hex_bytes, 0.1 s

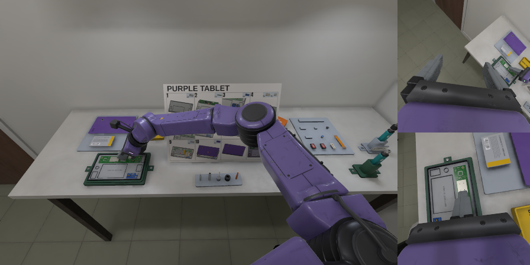R -300 565 426, -65 76 0, -1 -1 100, 0. L -548 248 111, -41 77 49, 77 0 64, 94. Base. Head -26 46. Camera 602, 0 72 70, 100 0 0

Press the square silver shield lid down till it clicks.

8218007D1800800800FF2800800800800800800000800800800800800
